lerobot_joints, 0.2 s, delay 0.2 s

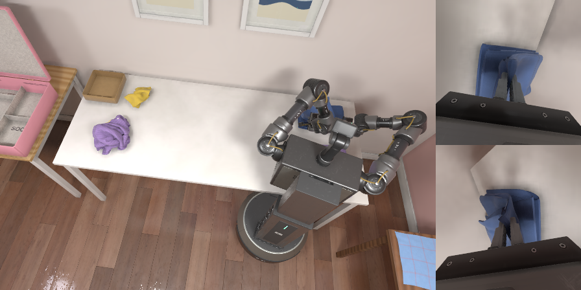R joints 112 21 -126 125 -50 -42 81, 560 -129 890, 67 18 -72, -70 -18 -69, 10. L joints 118 -16 -127 120 -75 -21 149, 511 62 890, 67 18 -72, 70 18 69, 7. Torso joints 644. Base. Camera -663 283 2344, 46 15 -88, 38 -93 4
{"right_j1.pos": 111.6, "right_j2.pos": 20.7, "right_j3.pos": -125.8, "right_j4.pos": 125.1, "right_j5.pos": -50.1, "right_j6.pos": -41.8, "right_j7.pos": 81.4, "right_grip.pos": 9, "left_j1.pos": 117.9, "left_j2.pos": -15.8, "left_j3.pos": -127.3, "left_j4.pos": 119.8, "left_j5.pos": -75.5, "left_j6.pos": -21.3, "left_j7.pos": 148.8, "left_grip.pos": 7, "t1.pos": 644.3, "forward.pos": 0.0, "left.pos": 0.0, "turn_left.pos": 0.0}

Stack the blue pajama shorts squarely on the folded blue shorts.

{"right_j1.pos": 110.1, "right_j2.pos": 20.8, "right_j3.pos": -126.2, "right_j4.pos": 124.9, "right_j5.pos": -49.4, "right_j6.pos": -43.9, "right_j7.pos": 80.6, "right_grip.pos": 6, "left_j1.pos": 116.6, "left_j2.pos": -16.9, "left_j3.pos": -128.4, "left_j4.pos": 119.3, "left_j5.pos": -75.9, "left_j6.pos": -22.5, "left_j7.pos": 150.0, "left_grip.pos": 5, "t1.pos": 644.3, "forward.pos": 0.0, "left.pos": 0.0, "turn_left.pos": 0.0}
